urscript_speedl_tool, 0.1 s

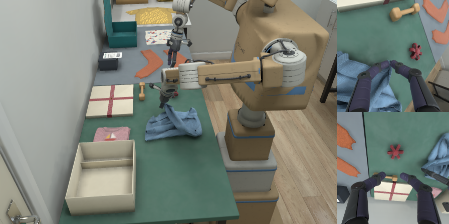R 1 714 1346, -20 98 -5, 19 -1 -98, 32, tips 0 -25 146, 0 24 146. L -30 829 1185, -11 80 59, 38 -51 77, 1, tips 0 1 146, 0 -16 146. Base. Camera 1694, -1 60 80, 100 1 0

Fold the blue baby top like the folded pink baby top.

speedl(in_tool([0.000, 0.000, 0.000, 0.00, 0.00, 0.00]), a=5) # right
rq_move(190) # right
set_thumb([0.000, 0.000, 0.000]) # right
set_index([0.000, 0.000, 0.000]) # right
speedl(in_tool([0.059, -0.079, -0.021, 0.30, 0.23, -0.36]), a=5) # left
rq_move(255) # left
set_thumb([0.000, 0.000, 0.000]) # left
set_index([0.000, 0.000, 0.000]) # left
set_base([0.000, 0.000, 0.00])
